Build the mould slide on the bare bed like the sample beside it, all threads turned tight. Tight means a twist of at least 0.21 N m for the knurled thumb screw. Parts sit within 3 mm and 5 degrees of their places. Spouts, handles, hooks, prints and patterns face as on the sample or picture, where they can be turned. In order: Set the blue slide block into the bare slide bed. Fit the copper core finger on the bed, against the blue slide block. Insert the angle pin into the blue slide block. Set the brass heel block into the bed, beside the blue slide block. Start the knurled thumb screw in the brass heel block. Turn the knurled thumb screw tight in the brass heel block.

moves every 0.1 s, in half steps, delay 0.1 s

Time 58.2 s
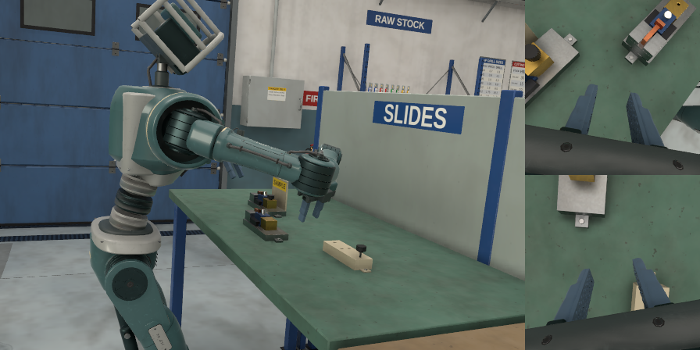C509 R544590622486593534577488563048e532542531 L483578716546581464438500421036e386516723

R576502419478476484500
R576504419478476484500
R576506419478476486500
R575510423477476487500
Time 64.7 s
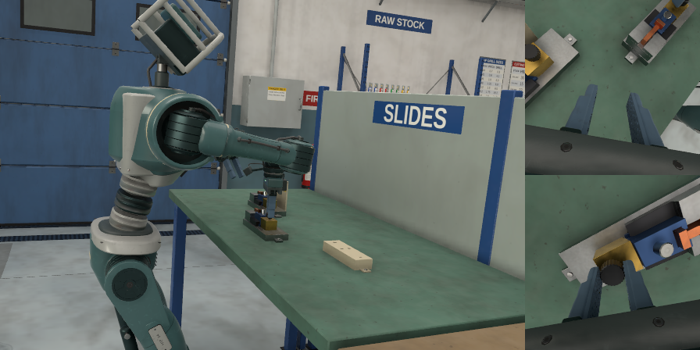C509 R514598655500600500498500600027e526539581 L483578716546581464438500421036e385517723

R499502502500612500500
R499502502500612500500
R499502502501610498500e496516499
R499502502501610498500
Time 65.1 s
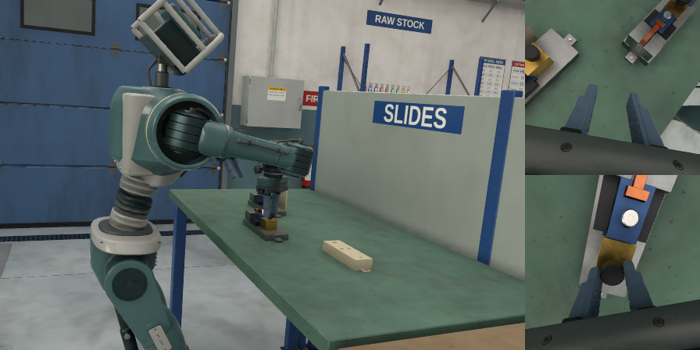C509 R514598655500600499572500570027e525541581 L483578716546581464438500421036e385517723

R499502502500610500500
R499502502501610498500
R499502502501610498500
R499502502501610498500e494520498
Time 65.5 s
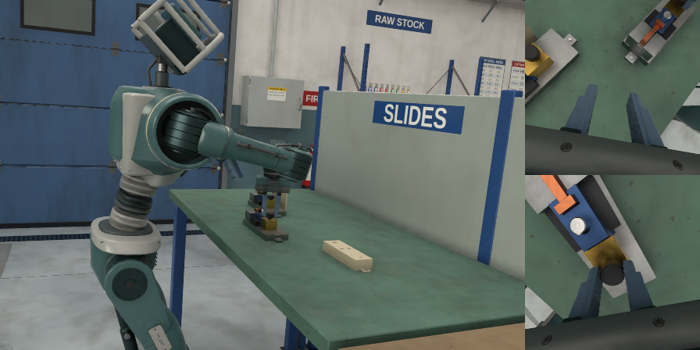C509 R514598655500600499600500495027e524544581 L483578716546581464438500421036e385517723

R499500502501610498500
R501500503501610498500
R501500503501610498500
R501500503501612498500
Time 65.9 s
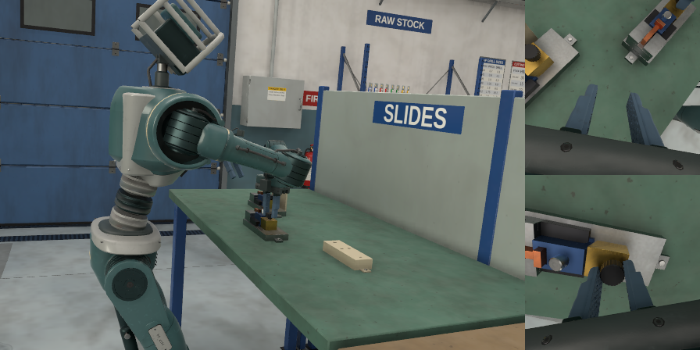C509 R514598655500600499565500424027e523548581 L483578716546581464438500421036e385517723

R499500502501610498500
R499500502501610498500
R499500502501610498500e489524502
R499500502500610500500
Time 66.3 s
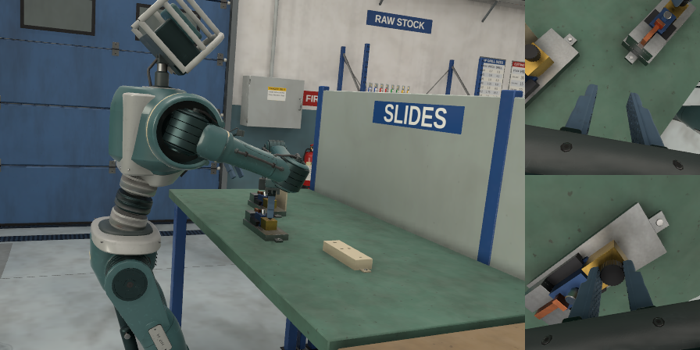C509 R514598655500600500488500401027e522551581 L483578716546581464438500421036e385517723

R499500502500610500500
R499500502500610500500
R499500502500604500500
R499500502500566500500
